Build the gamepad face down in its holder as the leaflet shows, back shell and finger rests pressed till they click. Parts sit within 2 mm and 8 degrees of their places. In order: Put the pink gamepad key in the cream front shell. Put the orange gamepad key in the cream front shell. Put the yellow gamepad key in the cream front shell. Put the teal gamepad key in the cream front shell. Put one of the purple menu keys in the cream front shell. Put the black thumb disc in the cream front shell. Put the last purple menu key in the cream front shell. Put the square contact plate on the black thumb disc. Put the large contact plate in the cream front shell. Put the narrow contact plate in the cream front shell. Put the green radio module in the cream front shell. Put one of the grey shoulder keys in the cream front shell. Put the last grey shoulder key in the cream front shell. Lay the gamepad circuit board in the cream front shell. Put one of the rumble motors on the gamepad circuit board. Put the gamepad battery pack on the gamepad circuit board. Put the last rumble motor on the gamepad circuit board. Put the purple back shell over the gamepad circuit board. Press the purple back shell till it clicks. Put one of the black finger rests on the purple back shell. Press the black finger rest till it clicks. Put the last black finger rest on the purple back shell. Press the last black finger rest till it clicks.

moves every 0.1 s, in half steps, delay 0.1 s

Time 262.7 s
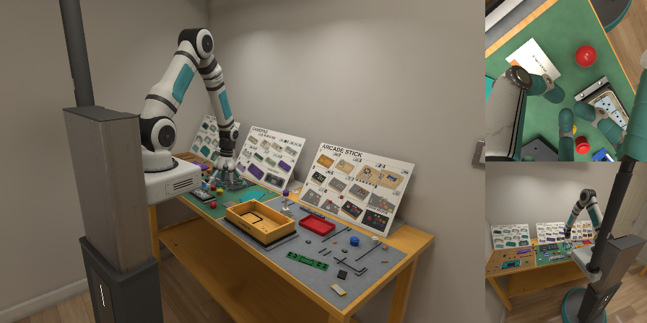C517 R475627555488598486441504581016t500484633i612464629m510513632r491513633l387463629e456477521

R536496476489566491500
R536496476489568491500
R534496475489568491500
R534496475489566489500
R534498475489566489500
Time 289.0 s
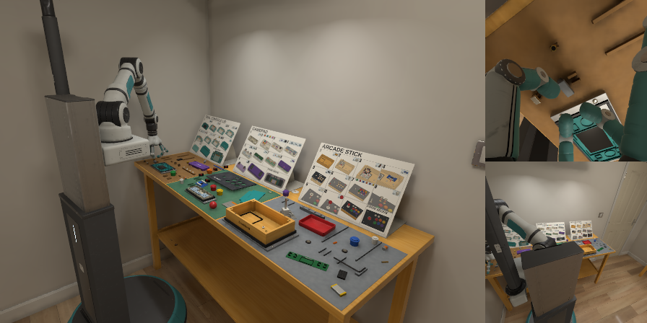C517 R356638703500600500569500427032t500475632i612464630m514519632r486519632l392465633e357498636

R501520496
R500514496
R499508497
R499504497
hold
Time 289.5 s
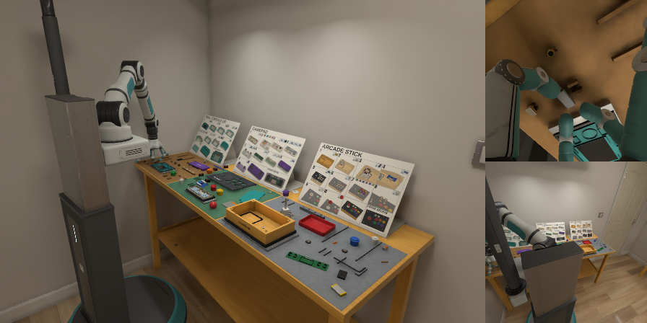C517 R356644703500600500569500427032t500475632i612464630m514519632r486519632l392465633e357502638

hold
R501498498t500502500i501500499m499499500r501499500
Rt500505500m497497500r503496500
hold
Rt500504500m497496500r503496500
Rt500504500m497496500r503496500
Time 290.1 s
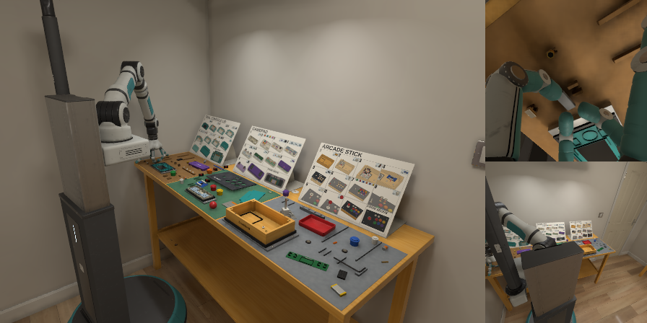C517 R356644703500600500569500427026t500479632i611464631m512517632r488517633l392465633e357502638

Rt500504500m497496500r503496500
Rt500499500m500499500r500500499
Rt500501498i500500499m499498498r501498498l497499497
Ri498500501l499500499
R499494497t500503499i498500502r502498499l501500500
